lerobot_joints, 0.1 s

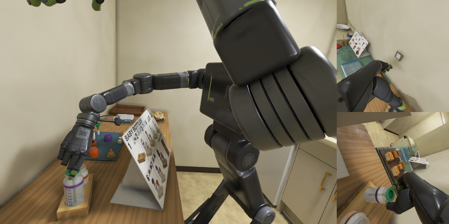R joints 82 13 -98 60 109 -39 -65, 597 37 969, 37 2 -93, -6 100 0, 23, tips 15 20 125, 15 73 126, 6 43 71, -10 40 63, -21 39 57. L joints 87 35 -35 102 49 -103 107, 546 191 1404, 54 -61 -58, -69 -71 12, 96, tips 15 12 123, 21 -106 124, 4 -106 125, -13 -107 122, -28 -104 102. Torso joints 390. Base. Camera 474 530 1300, -33 -91 -26, -94 32 9
{"right_j1.pos": 81.9, "right_j2.pos": 13.0, "right_j3.pos": -98.0, "right_j4.pos": 60.1, "right_j5.pos": 108.8, "right_j6.pos": -38.8, "right_j7.pos": -64.6, "right_grip.pos": 24, "right_thumb_x.pos": 14.6, "right_thumb_y.pos": 20.0, "right_thumb_z.pos": 124.7, "right_index_x.pos": 15.0, "right_index_y.pos": 73.3, "right_index_z.pos": 125.6, "right_middle_x.pos": 6.0, "right_middle_y.pos": 43.4, "right_middle_z.pos": 70.8, "right_ring_x.pos": -9.7, "right_ring_y.pos": 40.4, "right_ring_z.pos": 63.0, "right_little_x.pos": -21.2, "right_little_y.pos": 39.1, "right_little_z.pos": 56.8, "left_j1.pos": 87.4, "left_j2.pos": 35.3, "left_j3.pos": -34.7, "left_j4.pos": 102.0, "left_j5.pos": 48.9, "left_j6.pos": -103.4, "left_j7.pos": 107.5, "left_grip.pos": 100, "left_thumb_x.pos": 15.0, "left_thumb_y.pos": 12.0, "left_thumb_z.pos": 123.1, "left_index_x.pos": 21.1, "left_index_y.pos": -105.6, "left_index_z.pos": 124.2, "left_middle_x.pos": 4.0, "left_middle_y.pos": -106.2, "left_middle_z.pos": 125.3, "left_ring_x.pos": -12.6, "left_ring_y.pos": -106.9, "left_ring_z.pos": 121.5, "left_little_x.pos": -28.1, "left_little_y.pos": -104.4, "left_little_z.pos": 102.2, "t1.pos": 390.4, "forward.pos": 0.0, "left.pos": 0.0, "turn_left.pos": 0.0}

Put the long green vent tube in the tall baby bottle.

{"right_j1.pos": 81.6, "right_j2.pos": 13.1, "right_j3.pos": -97.2, "right_j4.pos": 59.6, "right_j5.pos": 109.5, "right_j6.pos": -39.9, "right_j7.pos": -66.6, "right_grip.pos": 27, "right_thumb_x.pos": 14.6, "right_thumb_y.pos": 18.0, "right_thumb_z.pos": 124.7, "right_index_x.pos": 15.1, "right_index_y.pos": 74.7, "right_index_z.pos": 125.6, "right_middle_x.pos": 5.9, "right_middle_y.pos": 43.4, "right_middle_z.pos": 70.8, "right_ring_x.pos": -9.7, "right_ring_y.pos": 40.5, "right_ring_z.pos": 62.9, "right_little_x.pos": -21.0, "right_little_y.pos": 39.1, "right_little_z.pos": 56.7, "left_j1.pos": 87.5, "left_j2.pos": 35.3, "left_j3.pos": -34.7, "left_j4.pos": 102.0, "left_j5.pos": 48.9, "left_j6.pos": -103.4, "left_j7.pos": 107.5, "left_grip.pos": 100, "left_thumb_x.pos": 15.0, "left_thumb_y.pos": 11.9, "left_thumb_z.pos": 123.1, "left_index_x.pos": 21.1, "left_index_y.pos": -105.6, "left_index_z.pos": 124.2, "left_middle_x.pos": 4.0, "left_middle_y.pos": -106.2, "left_middle_z.pos": 125.3, "left_ring_x.pos": -12.6, "left_ring_y.pos": -106.9, "left_ring_z.pos": 121.5, "left_little_x.pos": -28.1, "left_little_y.pos": -104.4, "left_little_z.pos": 102.2, "t1.pos": 390.4, "forward.pos": -0.1, "left.pos": 0.1, "turn_left.pos": 0.0}
